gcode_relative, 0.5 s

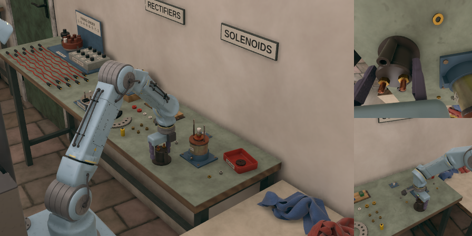R 556 163 38, 0 0 -100, 100 0 0, 64. Camera -399 -1164 1080, 53 70 -48, 79 -61 -1

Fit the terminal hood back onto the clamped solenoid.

G91 G1 X-1.0 Y0.6 Z-0.2 A0.0 B0.0 C0.0 S45.0
